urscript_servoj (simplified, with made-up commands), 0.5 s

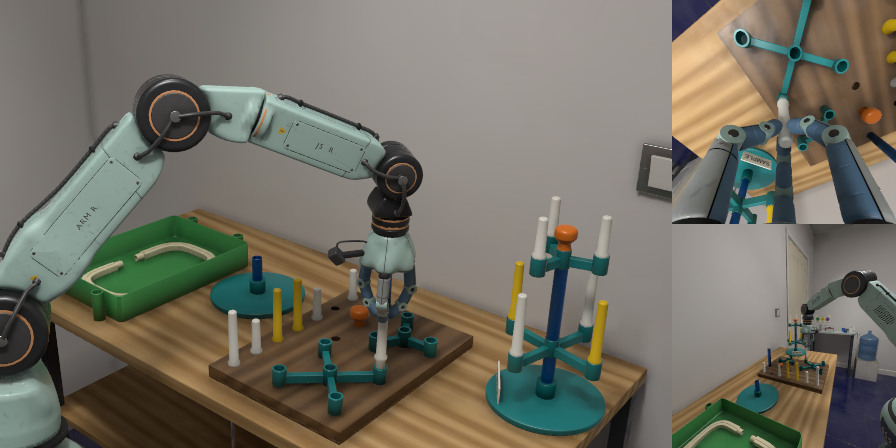R joints 57 30 78 12 67 -68, 308 -463 160, 2 4 -100, 99 12 3, 8, tips 0 -11 145, 11 6 145, -12 7 146. Torso joints 214. Base. Camera -902 -734 821, 89 26 -38, 29 -96 2
servoj([0.9995, 0.5267, 1.3684, 0.2038, 1.1749, -1.1951])
rq_move(240)
set_thumb([0.000, -0.011, 0.145])
set_index([0.011, 0.006, 0.145])
set_middle([-0.012, 0.007, 0.146])
set_torso([0.214])
set_base([0.000, 0.000, 0.0000])

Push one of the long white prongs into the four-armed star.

servoj([0.9959, 0.5420, 1.3847, 0.2059, 1.1441, -1.1984])
rq_move(220)
set_thumb([0.000, 0.011, 0.131])
set_index([-0.018, -0.010, 0.122])
set_middle([0.019, -0.010, 0.121])
